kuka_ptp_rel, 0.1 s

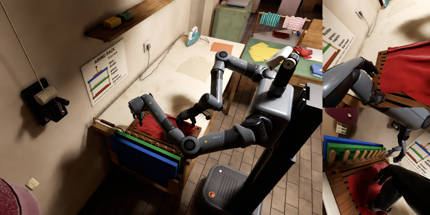R joints 92 33 -91 124 46 -71 94, 426 145 954, 0 0 -100, 89 46 0, 55, tips 16 11 124, 27 82 124, 6 83 125, -16 83 121. L joints 58 50 -39 74 82 -73 -24, 696 237 954, -7 8 -99, -64 76 11, 55, tips 17 -11 124, 27 -82 125, 6 -83 125, -16 -82 121. Torso joints 630. Base. Camera 169 935 1885, 35 -64 -69, -88 -48 0

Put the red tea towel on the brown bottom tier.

R: PTP_REL {A1 -0.38, A2 2.17, A3 -0.19, A4 1.30, A5 -0.28, A6 2.54, A7 -3.21}
R: GRIP(55.8)
L: PTP_REL {A1 0.22, A2 -0.75, A3 -0.10, A4 0.24, A5 0.25, A6 -0.25, A7 -0.68}
L: GRIP(55.8)
